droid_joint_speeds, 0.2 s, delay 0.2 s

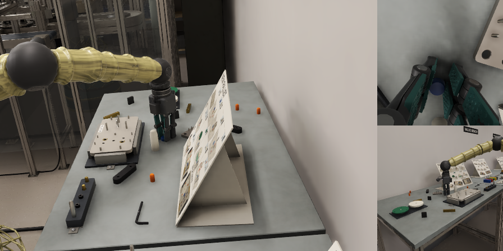R joints 126 50 41 93 -68 -69 10, 788 -408 20, 1 0 -100, 34 -94 0, 21. Torso joints 533. Base. Camera 227 -1653 672, 42 80 -42, 86 -50 -8

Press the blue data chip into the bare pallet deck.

[0.11, 0.02, 0.03, 0.02, 0.04, -0.11, 0.00, 1.00, -0.003, 0.000, 0.000, 0.00]
